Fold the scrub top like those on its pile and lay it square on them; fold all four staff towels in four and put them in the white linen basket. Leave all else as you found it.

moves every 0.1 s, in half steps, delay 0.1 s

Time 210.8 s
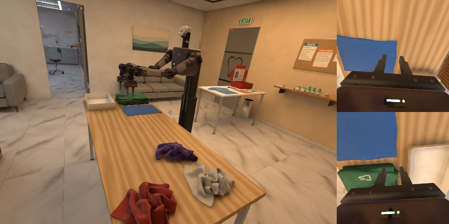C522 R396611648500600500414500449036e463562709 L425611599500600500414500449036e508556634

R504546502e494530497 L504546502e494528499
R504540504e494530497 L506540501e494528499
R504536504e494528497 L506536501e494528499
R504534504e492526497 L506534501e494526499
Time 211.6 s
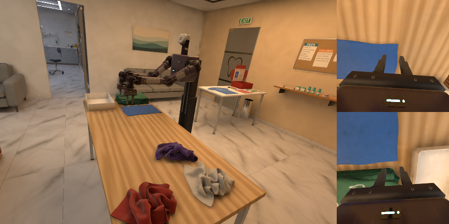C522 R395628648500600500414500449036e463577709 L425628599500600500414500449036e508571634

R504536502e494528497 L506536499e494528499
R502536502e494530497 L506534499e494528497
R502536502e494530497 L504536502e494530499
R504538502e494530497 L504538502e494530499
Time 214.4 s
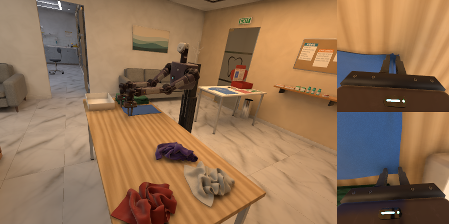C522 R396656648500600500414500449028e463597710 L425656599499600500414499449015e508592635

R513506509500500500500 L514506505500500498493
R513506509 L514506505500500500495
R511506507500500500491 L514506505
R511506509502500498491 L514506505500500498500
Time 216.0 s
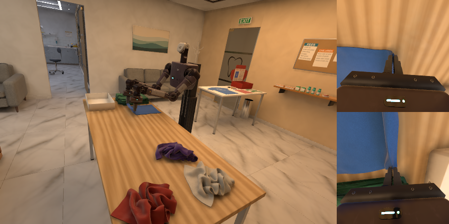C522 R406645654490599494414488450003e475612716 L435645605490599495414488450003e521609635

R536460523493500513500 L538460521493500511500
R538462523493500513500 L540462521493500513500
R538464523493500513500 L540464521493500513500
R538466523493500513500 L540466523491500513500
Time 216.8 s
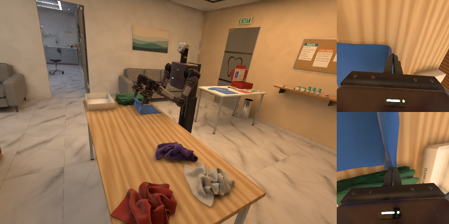C522 R423629663470594482419465453003e490624729 L452629615470594483419465453003e543619628

R543488528491500517500 L546486524489500517500
R544502526491500515500 L546500524489500517500
R544514526491502515500 L546514524491500515500
R543526526491502517500 L544526524491498515500
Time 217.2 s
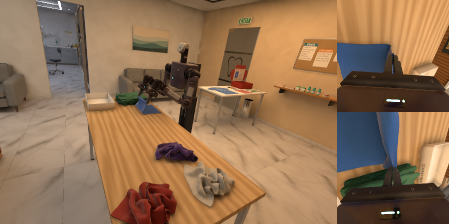C522 R434628669458587475425451456003e496628749 L463628621458587476424451456003e561622623

R541536527491500517500 L544536524489498517500
R540540525491500515500 L544540522489500517500
R540540523491500515500 L542540522489500515500
R538538521491500513500 L538538521491500513500
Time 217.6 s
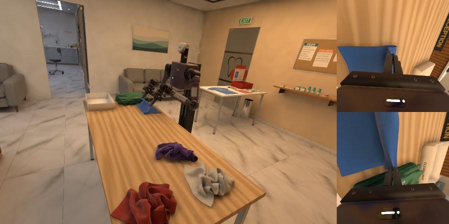C522 R443635674449581470431441459003e490624769 L471636625449581471430441459003e575621620

R536538521493498511500 L536536519493500511500
R530534517495500509500 L532530517495500509500
R522528516497500506500 L523522514495500509500
R519524512496500504500 L521520512497500506500
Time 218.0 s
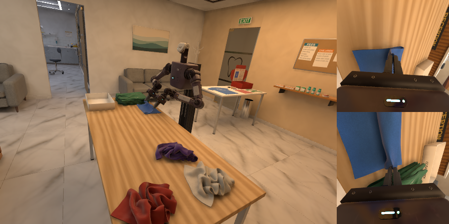C522 R450643678442574466436433462003e459598783 L478643630442575467436433462003e583612608

R519524514496500504500 L521520510497500506500
R519522514498502504500e438436453 L523518514497500506500e490492483
R520522516499502506500e449446444 L523518514497500506500e487494487
R520524516499500506500e454448436 L523520512495500507500e496500498
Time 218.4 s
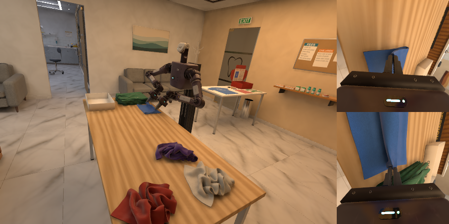C522 R455648681439571464439430464003e444582773 L483648632439571465439430464003e582609605

R526524518497500506500e461450425 L527524516495500507500e513510515
R532528523497500506500e470462416 L534526519495500509500e529516528
R524522520499500506500e485480441 L527518516e526512524
R511510511500502502500 L513506507
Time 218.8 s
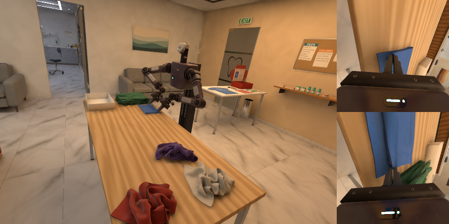C522 R460652684436567462443425466003e437573757 L489653636436567463442426466003e587612609

hold
hold
hold
hold
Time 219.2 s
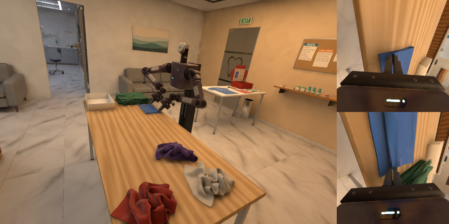C522 R460653685436567463442426466003e437573757 L489653636436567463442426466003e587612609

hold
L502500500
Re499488488 Le500492500
Re496478478 Le502484500
Re498474472 Le504476498
R500502502e499472468 Le504472500
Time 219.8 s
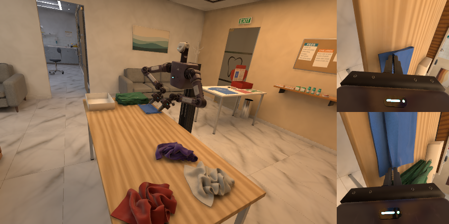C522 R460653685436567462442426466003e437570753 L489653636436567463442426466003e588608609

Re499468462 Le502466500
Re500466460 Le502464500
Re502464460 Le502462502
Re504466459 Le500462502
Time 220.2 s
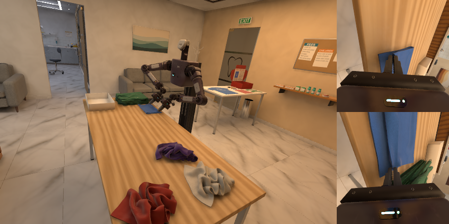C522 R460653685436567462442426466003e437562744 L489653636436567463442426466003e588601609

Re507468461 Le498462502
Re509470463 Le498464504
R502500502e509472465 Le499464506
Re509474469 Le499468508
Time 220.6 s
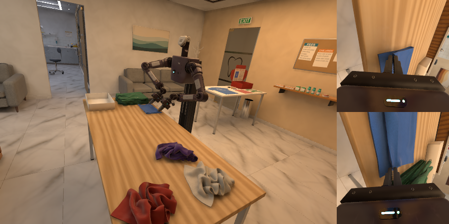C522 R460653685436567462442426466003e438556738 L489653636436567463442426466003e588594610

Re508478475 Le497472506
Re508482481 Le496476504
Re507486485 Le496482504
R500498502e505488490 L502498500e498486504
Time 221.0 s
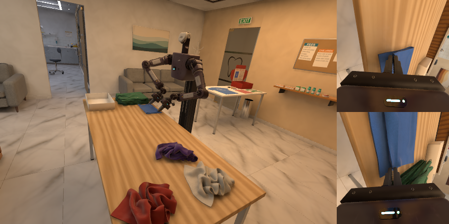C522 R460653684436567462442426466003e440551731 L489653636436567463442426466003e588587611

Le498492502
hold
hold
hold
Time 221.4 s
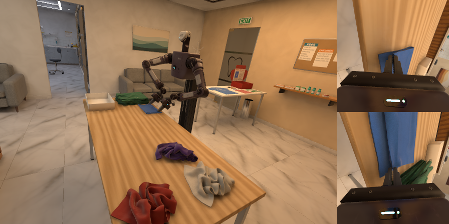C522 R460653684436567463442426466003e441550730 L489653636436567463442426466003e588586611

R500496502500500500517 L502498500498498500517
hold
L502500502500500500500
hold
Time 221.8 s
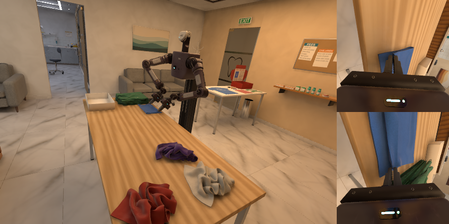C522 R460653684436567462442426466003e441550730 L489653636436567463442426466003e588586612

L502498500
R504502504
hold
hold
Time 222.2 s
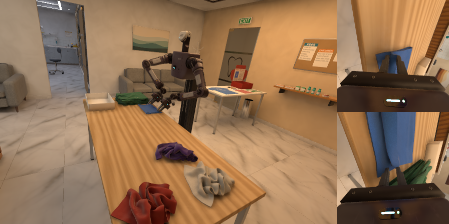C522 R460652684435566462443425467019e441550730 L489652635435567462443425466019e588586612

hold
L504504504
R506502503 L506504503
R515502509503500494500 L515502509503500494500
R523502514507500489500 L526502516505500490500
R532500519509498487500 L532500521507500487500
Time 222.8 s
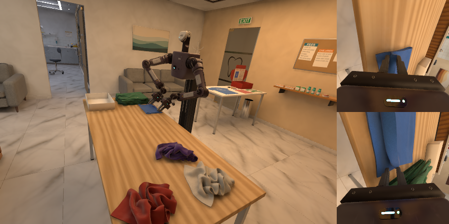C522 R461652685436568463441426466019e440550731 L490652636436568463442426465020e588586611

R536498523507498487500 L536498523507500485500
R534494519509500485500 L532494521509500485500
R525488514509500483500 L524488516509498485500
R519482510509500483500 L515482513509500483500
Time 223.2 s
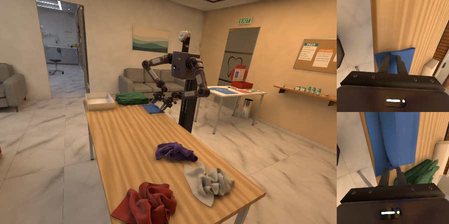C522 R468651689445577468434436461020e439553744 L497651640445577467434436461020e591584611

R512476505509500485520 L511476509511500483520e503484484
R504472502509500485500 L504472504511500485500
R498470496509500483500 L496472502511500485500
R489470493509500485500e551562572 L490470499509500485500
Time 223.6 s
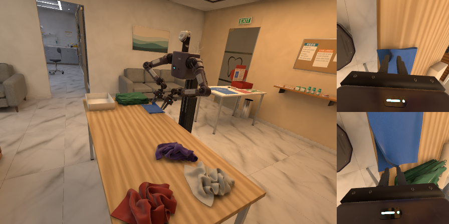C522 R470646690455585473427448457020e445562765 L498646641455585473427447456023e594581609

R483470491509500487500e541556529 L486466495509500485500
R481472492507500489500e526540500 L489474491507500487500
R488484497e512520495 L497488492
R498494500
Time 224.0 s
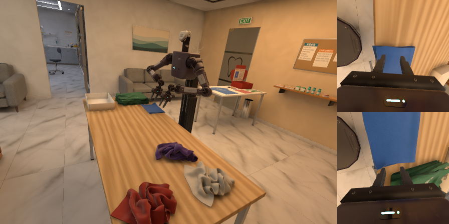C522 R467641688464591478422458454040e451570768 L496641640464591478422457453040e599586620

hold
hold
hold
hold
hold
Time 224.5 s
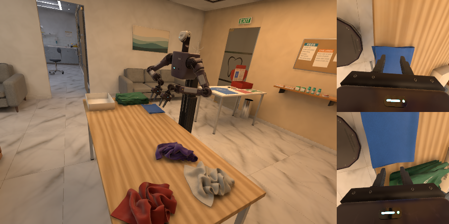C522 R467640689463590478422457454040e451570768 L495640639463590478422457454040e599586620

hold
L500500504
hold
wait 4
Le502512524
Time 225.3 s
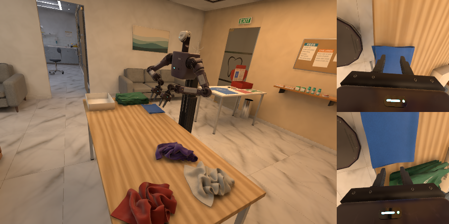C522 R467640689463590478422457454040e451570768 L495641640463590478422457454040e599586619

Le501518536
Le499518532
Le497516530
R502498498500502498522 L500498500e497516534
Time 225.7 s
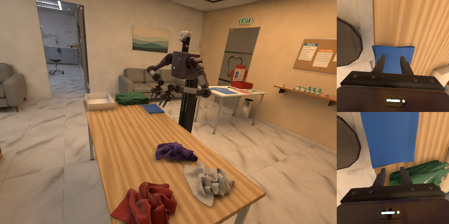C522 R467640689463590478422457454040e451570768 L495641640463590478422457454040e599590627

R503496490497512492500 L503494488498504498500e508510539
R504492480493524487500e503516472 L506488473498510496500e520506546
R506490475492528483500e495508462 L507486465497512494500
R506490473492530483500e487496463 L507486465497512494500
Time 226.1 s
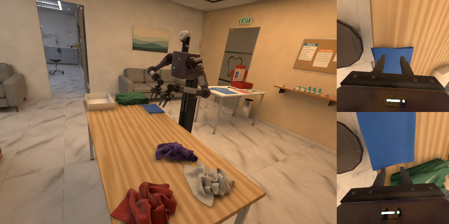C522 R467640686467592479414462465052e452572763 L496639636464591479419459458040e603592637

R504492474492530483500e485488467 L507484465497512494500
R504494476492530483500e483484471 L505484467495512494500
R506496477492530483500e484482477 L505484467496512496500
R506496475492528483500e484482481 L505484465498512496500
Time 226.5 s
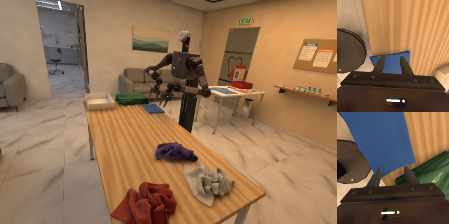C522 R468638680475595480404473488062e448569757 L497636628466592480414461467040e604593649

R506496475490528483500e487482485 L505484467497512494500
R506496477490530483500e487482487 L503484468497512494500
R506496477492530483500e487480489 L503482468497512494500
R506498477492530483500e489482489 L503482468495510494500
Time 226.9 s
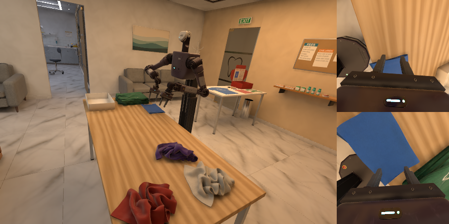C522 R468638675482596479402484509062e446566755 L497633622468593482410464475040e600595658

R506500477490530483500e491484493 L503484468495510494500
R506498477490528483500e496492496 L505484467497512494500
R506500477495530488500 L503480466498514496500
R506504477501534494500e502504458 L501478464496516496500
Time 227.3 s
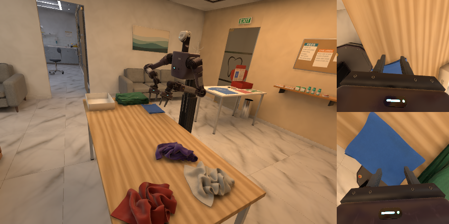C522 R469638670490597476405498531062e444563753 L498629614470594482407468483040e594597662

R508510475504536496500e497490440 L501478462494516497500
R507514471504536498500e494482436 L500478458494516497500
R506518473504536498500e505494441 L500476458494518499500
R506520477504538498500e514508451 L498474460494518499500
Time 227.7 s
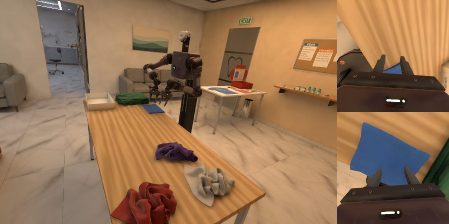C522 R471640664488597481417501555062e444562742 L498625606471594482405470496040e584599666

R506524481504538498500 L499476466494516497500
R507526483504536498500 L500480472494516497500
R505526488504536498500 L500486480494516497500
R503524492502534498500 L501490486494516497500
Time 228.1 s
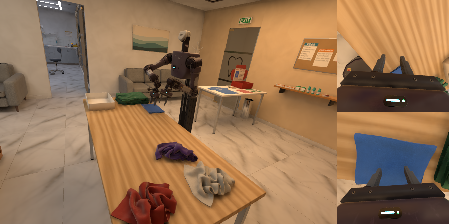C522 R471645659485598488436500577062e448565732 L497620598470594482405472510040e575601666

R502524498500522498500 L501494494496510498500
R502526502500508500500 L500498500500504500500
R500528504 L500498502
R500528502
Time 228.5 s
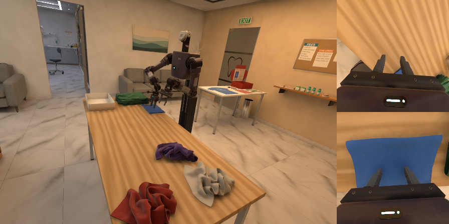C522 R472652658485598491450500586062e451569729 L497619596470594483405473519040e572601666

R500518500e507512505
R502506502
hold
hold
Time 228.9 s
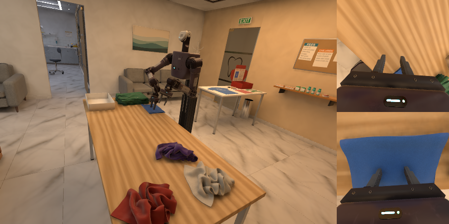C522 R472655658485598491450500586062e452571730 L497619596470594483405473519040e572601666

R502502502500500500491
hold
hold
hold
hold
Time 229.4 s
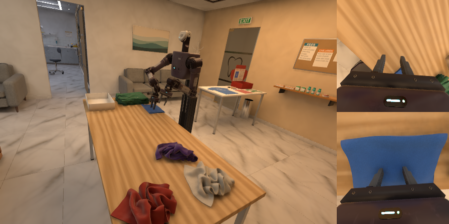C522 R472655658485598491450500586053e452571730 L497619595470594483405473519040e572601666

hold
R502502502500500500493
hold
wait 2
R500502502500498500492
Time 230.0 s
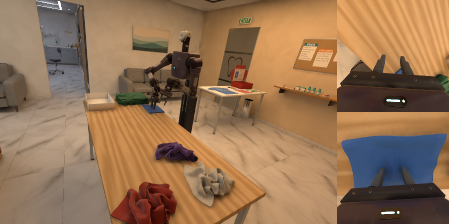C522 R472655658484598491450500586046e452571730 L497619595470594483405473519040e572601666

hold
R500502504500500500500
hold
R500502502500500500492
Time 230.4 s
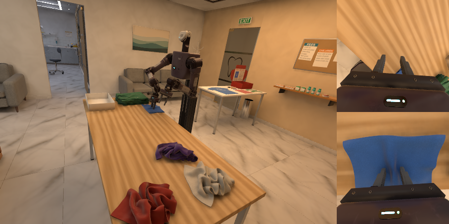C522 R472655658485598491449500586038e452571730 L497619595470594483405473519040e572601666

hold
hold
hold
R500502502500500500492
hold
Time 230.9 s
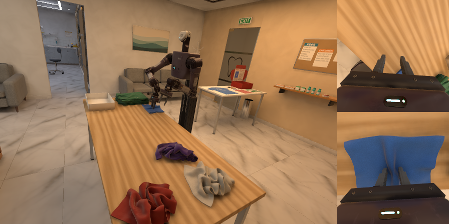C522 R472655658485598491449500586024e452571730 L497619595470594483405473519040e572601666

hold
hold
R500502504500500500491
hold
hold
